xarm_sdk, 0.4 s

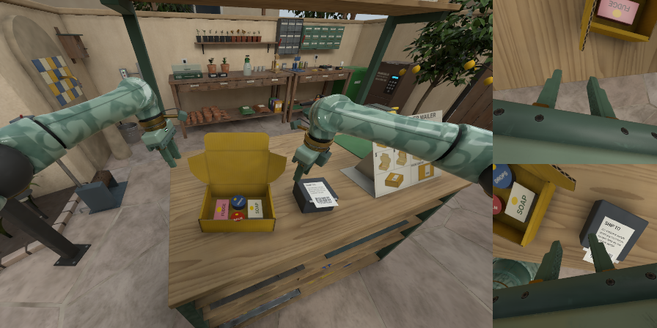R 570 -174 174, 15 7 -99, 68 -73 5, 40. L 627 243 190, 1 -19 -98, -100 -1 0, 39. Base. Head 0 37. Camera 175 0 514, 80 0 -60, 0 -100 0
right.set_servo_cartesian([570.2, -174.4, 173.9, 177.0, -8.8, 43.4])
right.set_gripper_position(307)
left.set_servo_cartesian([627.1, 242.7, 189.7, -179.8, -11.2, -89.4])
left.set_gripper_position(299)
base.move(0.0, 0.0, 0.0)
head.move(0.0, 37.1)

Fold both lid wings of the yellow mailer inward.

right.set_servo_cartesian([596.4, -187.9, 184.3, 179.5, -5.0, 71.7])
left.set_servo_cartesian([627.1, 242.8, 189.6, -179.8, -11.2, -89.4])
